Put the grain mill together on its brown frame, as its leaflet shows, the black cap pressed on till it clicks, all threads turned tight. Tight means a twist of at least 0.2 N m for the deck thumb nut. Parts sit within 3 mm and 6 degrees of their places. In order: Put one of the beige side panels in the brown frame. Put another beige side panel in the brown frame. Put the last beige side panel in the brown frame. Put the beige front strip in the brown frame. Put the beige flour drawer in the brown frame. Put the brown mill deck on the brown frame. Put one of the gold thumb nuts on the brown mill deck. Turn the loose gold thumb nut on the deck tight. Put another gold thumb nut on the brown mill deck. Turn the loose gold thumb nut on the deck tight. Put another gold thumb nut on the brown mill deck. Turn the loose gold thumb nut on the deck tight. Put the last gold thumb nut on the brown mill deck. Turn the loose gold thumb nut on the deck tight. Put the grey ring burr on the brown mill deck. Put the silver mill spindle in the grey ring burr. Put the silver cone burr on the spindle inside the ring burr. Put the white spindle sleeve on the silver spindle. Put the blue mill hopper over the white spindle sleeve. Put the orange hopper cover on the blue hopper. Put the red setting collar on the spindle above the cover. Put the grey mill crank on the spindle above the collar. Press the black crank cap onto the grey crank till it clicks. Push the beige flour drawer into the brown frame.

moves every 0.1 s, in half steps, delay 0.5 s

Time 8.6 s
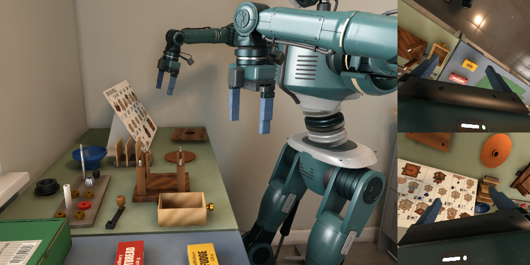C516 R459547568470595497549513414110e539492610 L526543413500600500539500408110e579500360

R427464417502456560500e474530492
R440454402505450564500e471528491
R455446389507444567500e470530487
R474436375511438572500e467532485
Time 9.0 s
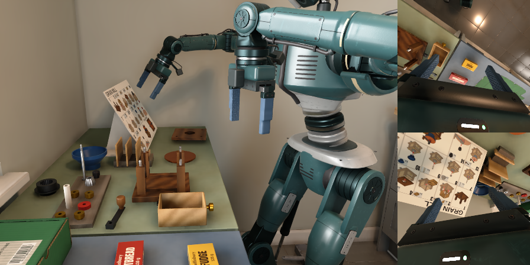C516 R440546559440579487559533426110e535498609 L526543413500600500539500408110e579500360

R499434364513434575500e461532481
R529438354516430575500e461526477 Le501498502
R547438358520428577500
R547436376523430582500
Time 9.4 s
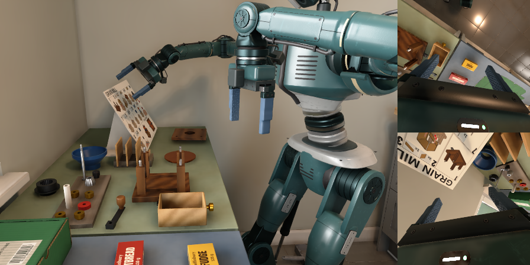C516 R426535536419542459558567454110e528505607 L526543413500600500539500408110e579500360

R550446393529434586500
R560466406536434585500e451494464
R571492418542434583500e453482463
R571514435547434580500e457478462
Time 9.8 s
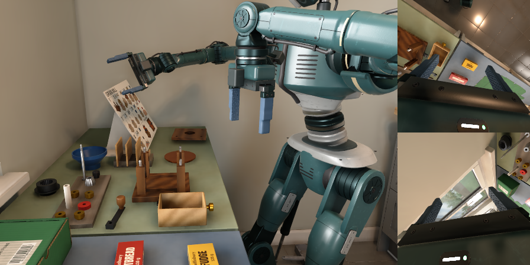C516 R432522506436508424526596488110e520511603 L526543413500600500539500408110e579499360

R567538456550434575500e459470461 Le500500500
R555554480556436568500e463464460
R540562503559440563500e471456464
R523564528562446556500e474454465
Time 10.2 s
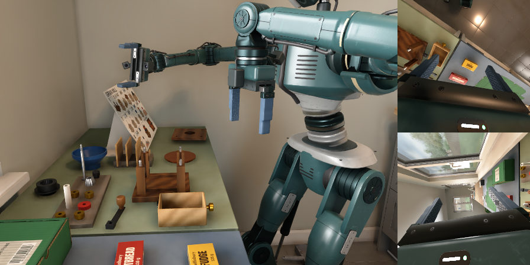C516 R442516489471503404471595511110e510510595 L526543413500600500539500408110e579500360

R504558549564450550500e481450467
R488548568565456544500e485450469
R476536582565462537500e490454473
R469520590563470531500e494454475
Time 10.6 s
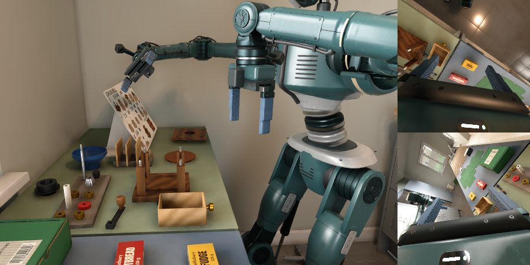C516 R454526483508537407422560518110e502502587 L526543413500600500539500408110e579500360

R465504591559476526500e498454477
R465490588554482522500e500456480
R469482583549486519500e503462483
R473478575541490515500e503468488
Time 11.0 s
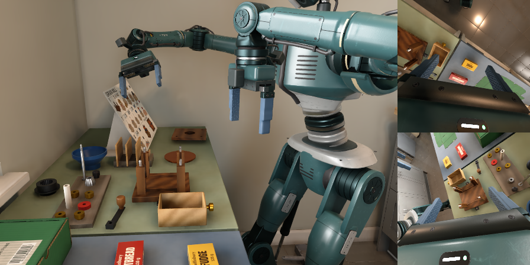C516 R453536496515578439403524508110e499492581 L526543413500600500539500408110e579500360

R479476563536494511500e504474489
R484478549528498507500e503478490
R489482536521498505500
R494488522512498503500
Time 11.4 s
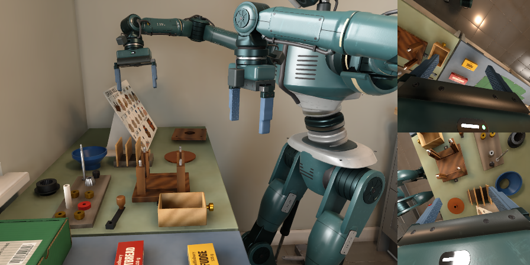C516 R446535515506597477400506499110e499483577 L526543413500600500539500408110e579500360

R497496510
hold
hold
R500532497500500500460
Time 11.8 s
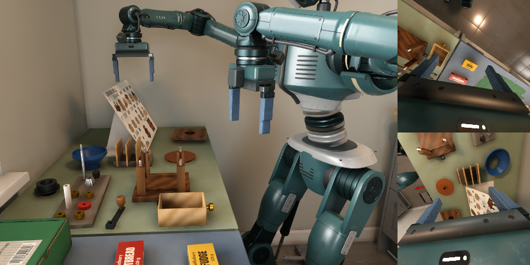C516 R442531526501600498400501496110e500478575 L526543413500600500539500408110e579500360

R500568497500500500460
R500602500500500500460e490548513
R500620500498500501460
R500628497497500500460
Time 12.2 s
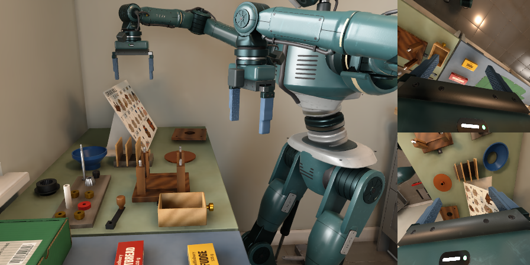C516 R442530527500600500400500496110e500478575 L526543413500600500539500408110e579500360

R500628497497500500460
R500620497500500500460
R502608499500500500462
R502580499
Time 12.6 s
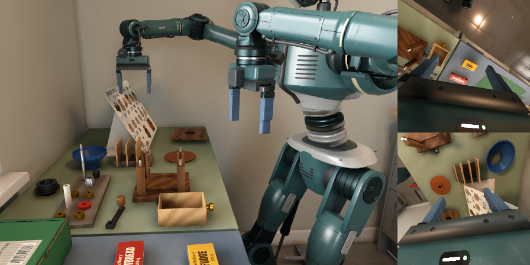C516 R442549527500600500400500496080e498487577 L526543413500600500539500408110e579500360

R500554500
R500524500
R500508500
hold
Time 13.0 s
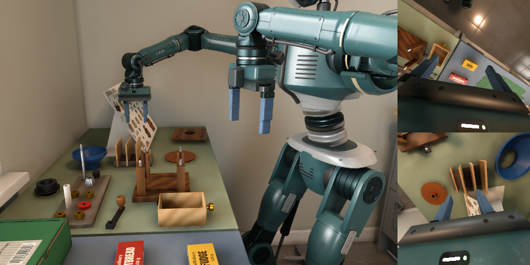C516 R442575527500600500400500496044e495496575 L526543413500600500539500408110e579500360

hold
R500522500498500501500
R500542500
R500548500
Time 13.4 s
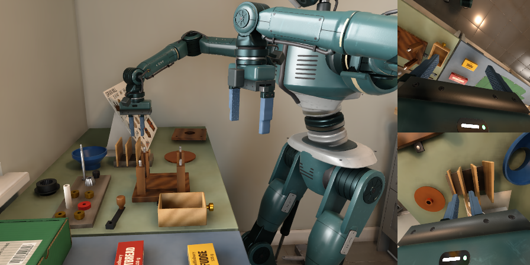C516 R442582527500600499400500496024e494499574 L526543413500600500539500408110e579500360

R499538498
R500522500
hold
hold
hold
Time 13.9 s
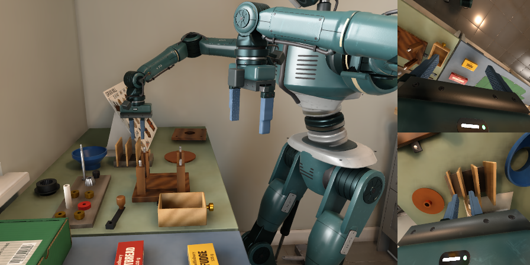C516 R442588527500600499400500496024e493502573 L526543413500600500539500408110e579500360

hold
R500500500500500500476
hold
hold
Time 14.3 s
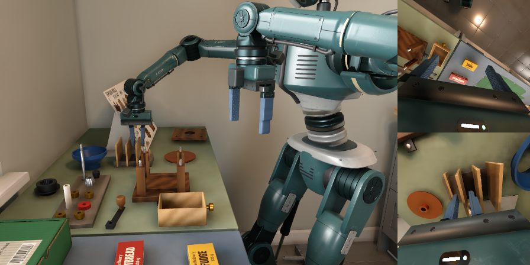C516 R442592527500600499400500496024e492503572 L526543413500600500539500408110e579500360

hold
hold
hold
R500490500
R500474500
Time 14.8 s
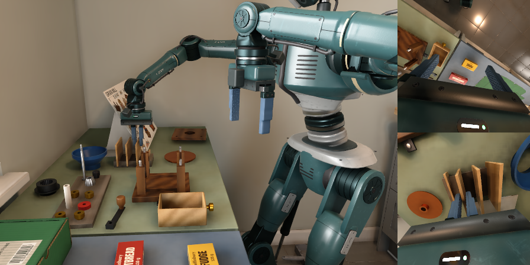C516 R442592527500600499400500496005e492503572 L526543413500600500539500408110e579500360

R500460500
R500456500
R503448490500494500500
R511436474499482498500
R522426452500468500500
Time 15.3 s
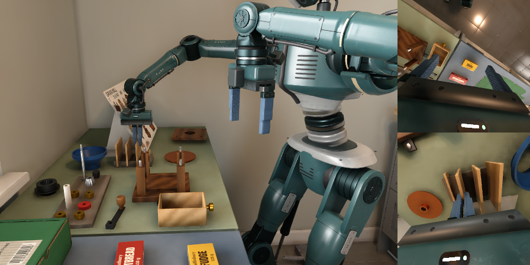C516 R442591527500600499400500496005e493502573 L526543413500600500539500408110e579500360

R532424429500454500500
R539426414502444499500
R539430409502440499500
R541436405500436500500
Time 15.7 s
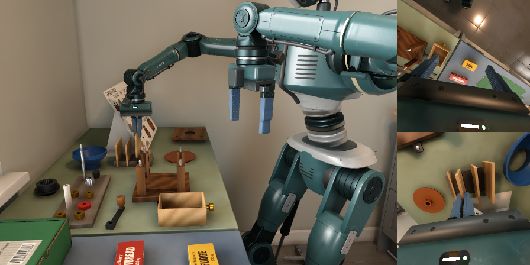C516 R443580525500600498400499493005e494498575 L526543413500600500539500408110e579500360

R543442403500434500500e486468443
R547456398500432500500e484472432
R546474391500430500500e483484423
R548496390499428498500e483496416
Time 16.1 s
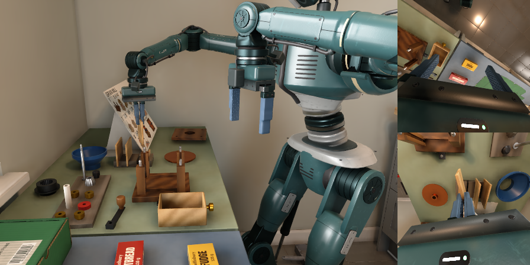C516 R450562507500600499412500453005e492492568 L526543413500600500539500408110e579500360

R548508390499428498500
R544518395500430500500
R540528406500438500500
R530532430498454501500
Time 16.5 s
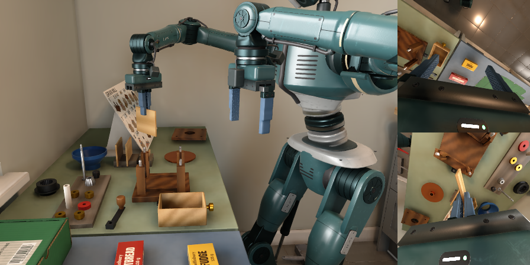C516 R459553489500600499440499420004e489487554 L526543413500600500539500408110e579500360

R517534460498472501500
R507526482
R502514496500498500500
hold
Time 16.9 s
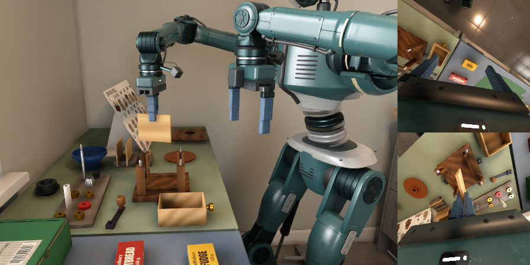C516 R469556463501600500493500400004e486489536 L526543412500600500539500408110e579500360

hold
hold
R499502498
R499508498
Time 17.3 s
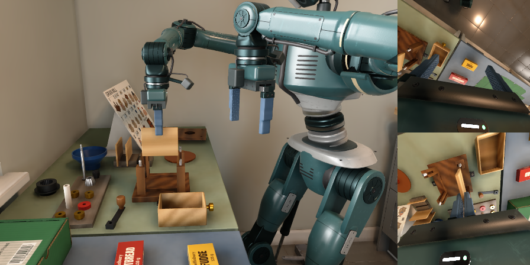C516 R472562458501600499506499400004e486492530 L526543413500600500539500408110e579500360

R499520498
R500528500
R500528500
R500524500
R500514500
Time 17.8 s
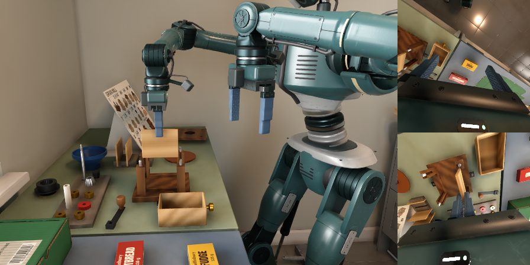C516 R472562458501600499505499400004e486492530 L526543413500600500539500408110e579500360

hold
hold
hold
R500528500
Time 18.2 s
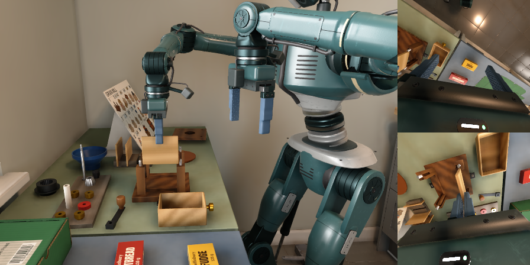C516 R472568458501600499505499400005e485495529 L526543413500600500539500408110e579500360

R500556500
R500574500e498534491
R500572500e499532486
R500564500e500532490
R500550500e501524494
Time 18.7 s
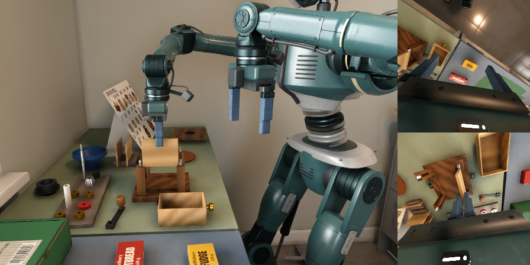C516 R472569458501600499505499400004e485497529 L526543413500600500539500408110e579500360

R500528500
R500508500
hold
hold
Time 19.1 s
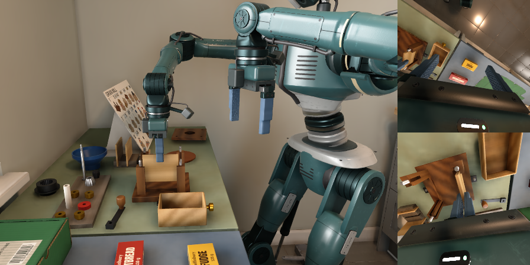C516 R472586458501600499505499400005e485504527 L526543413500600500539500408110e579500360

R500500500500498500519
hold
hold
hold
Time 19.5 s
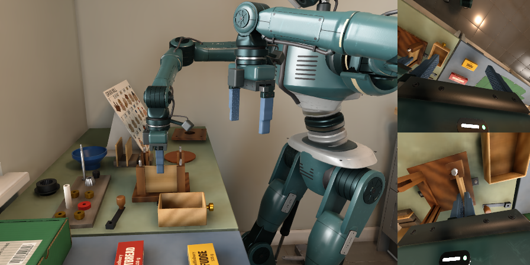C516 R472589458501600499505499400005e485506526 L526543413500600500539500408110e579500360

hold
hold
R500488500
R500466500
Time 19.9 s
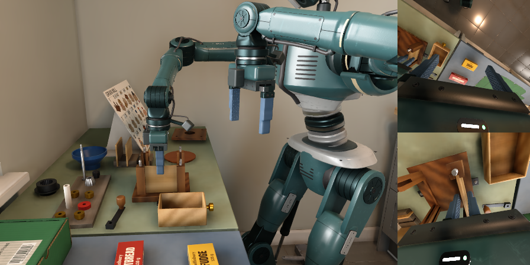C516 R472589458501600499506499400024e485506526 L526543413500600500539500408110e579500360

R492440513498508501500
R482418533499522498500
R465426563499542498500
R446458592500562500500
R436488612502574499500e505486588
R432504617502578499500e509494583
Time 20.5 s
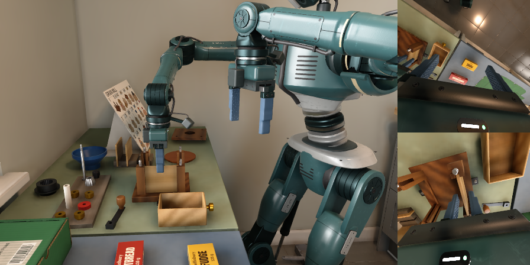C516 R472585458500600499506499400024e485502528 L526543413500600500539500408110e579500360

R432508617500578500500e513500582
R434510619500578500500e516504575
R432510617500578500500
R432510617500578500500
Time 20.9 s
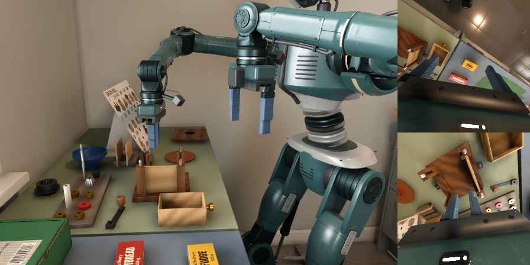C516 R461572476501600498464499407024e485496545 L526543413500600500539500408110e579500360

R434514613502576499500
R440522607502570499500
R452530583500554500500
R471536549500532500500
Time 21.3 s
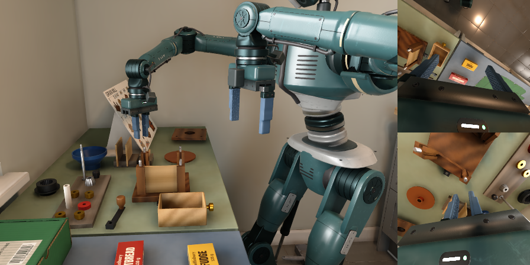C516 R449574499500600498423499436024e488497561 L526543413500600500539500408110e579500360

R488530521501514502500
R496514505501504502500
hold
R500500500500500500500
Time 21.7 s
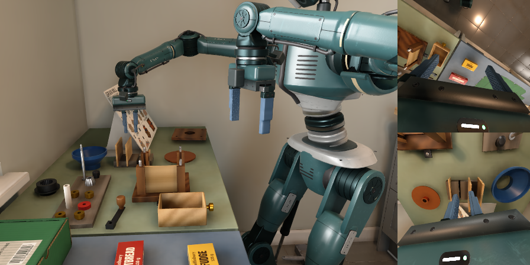C516 R435578522501600498401500485024e491501568 L526543413500600500539500408110e579500360

hold
R502512499
R500532497
R500546497
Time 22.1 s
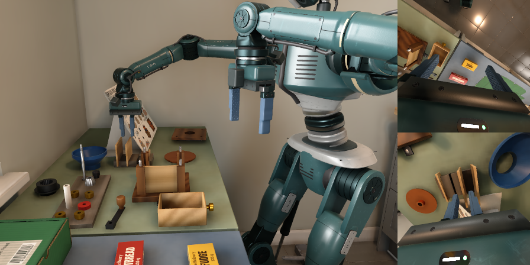C516 R433582527500600498400500496024e491503568 L526543413500600500539500408110e579500360

R500544500e493516488
R500530500e497508492
Re496502495
hold
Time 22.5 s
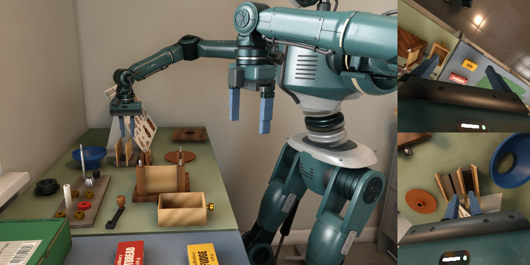C516 R433585527500600499400500496024e490504568 L526543413500600500539500408110e579500360

R500498500
hold
hold
R500500500500500500476
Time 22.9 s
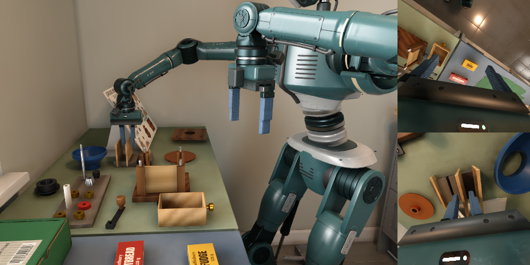C516 R433592526500600499400500496024e490507566 L526543413500600500539500408110e579500360

hold
hold
hold
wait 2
R500498500
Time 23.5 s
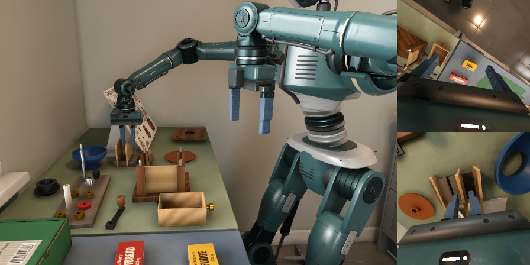C516 R433592526500600499400500496018e490506566 L526543413500600500539500408110e579500360

R500482500
R500466500
R500456500
R502454499
R507442485
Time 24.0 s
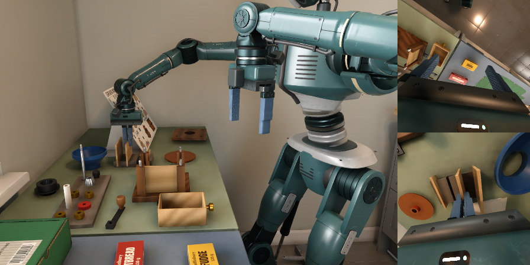C516 R433592526500600499400500496005e490506566 L526543413500600500539500408110e579500360

R513428468
R524416445
R531416427
R535420417e493458468
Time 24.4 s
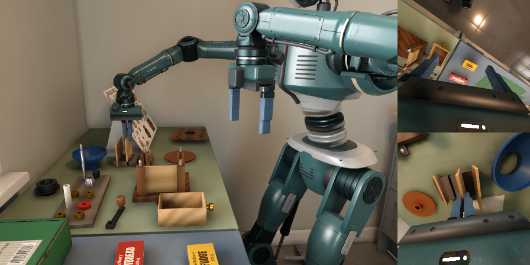C516 R433584526500600498400500495005e491503568 L526543413500600500539500408110e579500360

R537426413e493458460
R541438405e492464452
R545456400500498500500e490472443
R546482394
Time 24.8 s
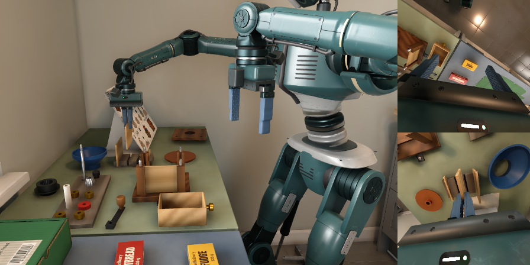C516 R437569518500600498400500495005e491495567 L526543413500600500539500408110e579500360

R545502392
R543522401
R537532415
R522538446
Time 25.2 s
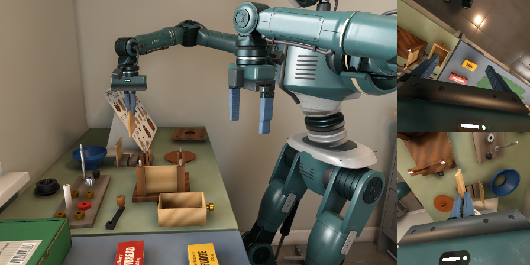C516 R445555498500600499400500495004e489488557 L526543413500600500539500408110e579500360

R510534473
R502522493
hold
hold
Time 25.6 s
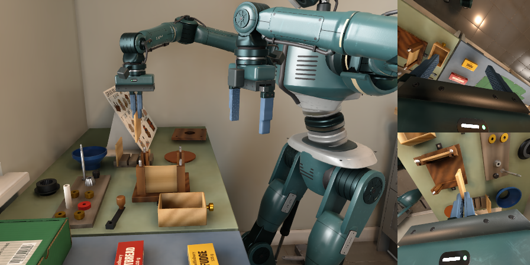C516 R454556476500600499400500494004e486488542 L526543412500600500539500408110e579500360

R500500500
hold
R500504500
R500508500502498499500
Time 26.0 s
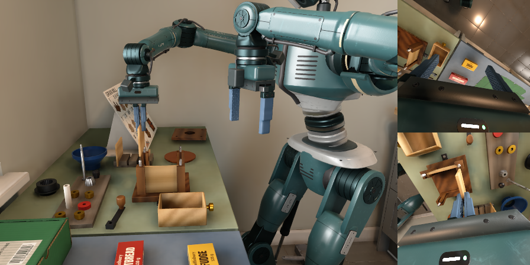C516 R456562471500600499400500495004e486490539 L526543413500600500539500408110e579500360

R500518500
R500528500
R500530500
R500524500
R500512500
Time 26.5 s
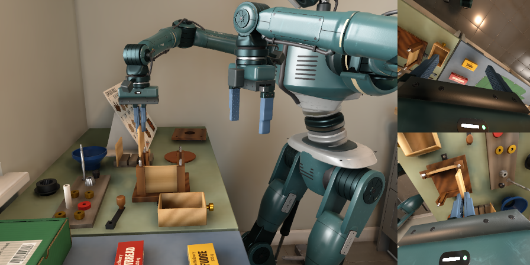C516 R456562471501600499400500494004e486491539 L526543413500600500539500408110e579500360

hold
hold
hold
R500500500
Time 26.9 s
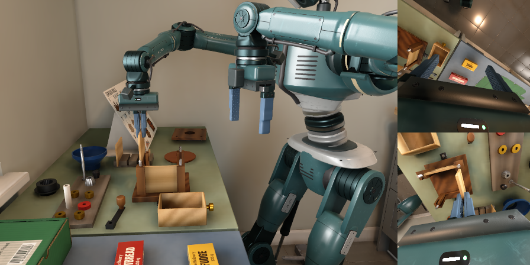C516 R456568471501600499400501494004e485494538 L526543413500600500539500408110e579500360

R500516500e500500497
R500542500
R500564500
R500574500
R500570500
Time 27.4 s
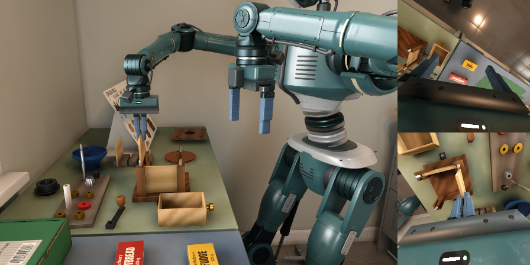C516 R456569471501600499400501494004e485494538 L526543413500600500539500408110e579500360

R500558500
R500540500
R500518500
hold
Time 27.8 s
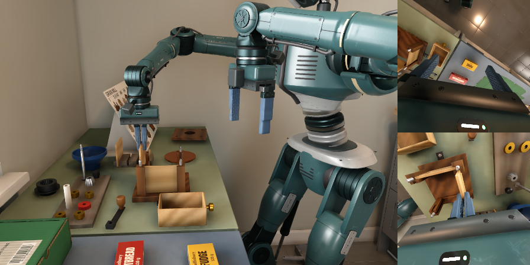C516 R456581471501600499400501494004e484499536 L526543413500600500539500408110e579500360

hold
R500500500500502500519
hold
hold
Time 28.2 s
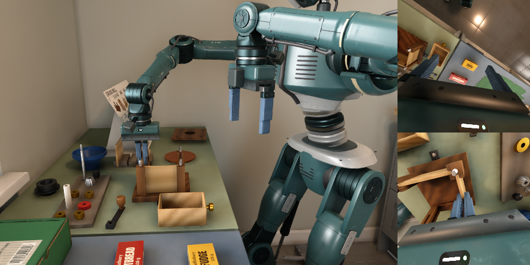C516 R456589471501600499400501494005e484504534 L526543413500600500539500408110e579500360

R500500500
hold
hold
hold
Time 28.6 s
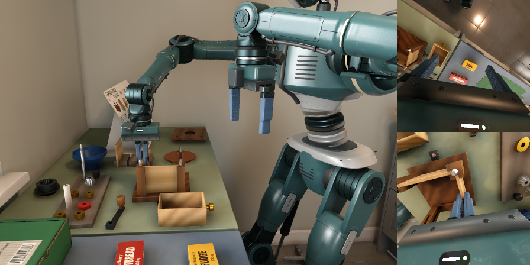C516 R457589471501600499400501495004e484504534 L526543413500600500539500408110e579500360

hold
R500488500
R500466500
R494442512
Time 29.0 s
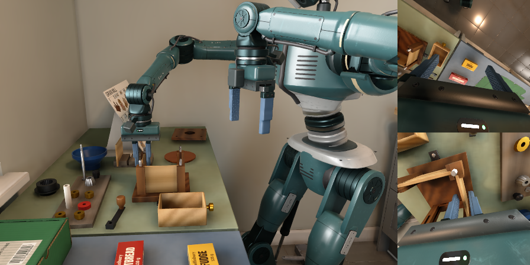C516 R457589471501600499400501495024e484504534 L526543413500600500539500408110e579500360

R481426531
R466424558
R453434577e508464558
R447446589
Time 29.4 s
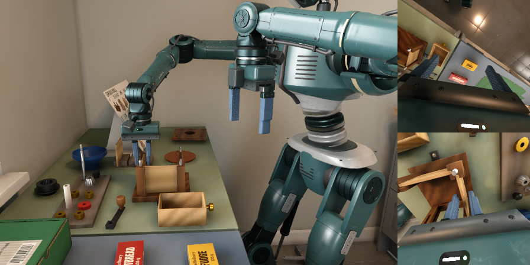C516 R457586471501600499400501495024e484502535 L526543413500600500539500408110e579500360

R444454596
R442474600
R439500600500502500500
R441524598
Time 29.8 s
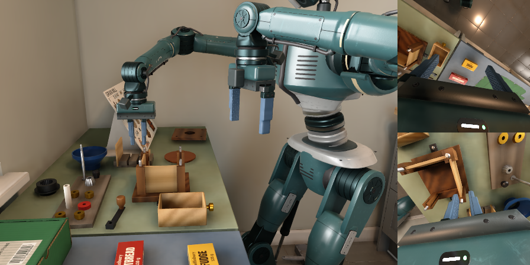C516 R450571482500600499400500495024e485495545 L526543413500600500539500408110e579500360

R441540598
R447550589
R453556574
R468554554500502500500
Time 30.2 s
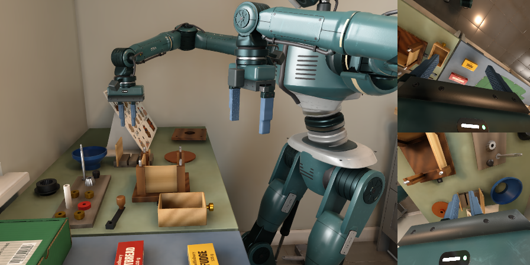C516 R438566503501600498400500495024e488494557 L526543413500600500539500408110e579500360

R483546530
R493530510
R497514502
hold
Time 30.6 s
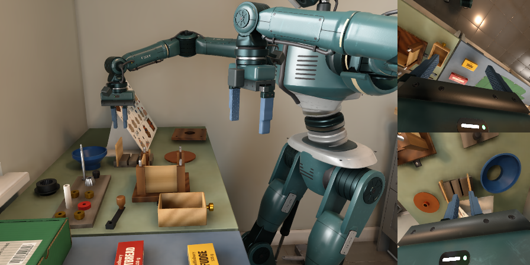C516 R427576522501600499400501495024e488501561 L526543413500600500539500408110e579500360

hold
hold
R502520499
R502542499
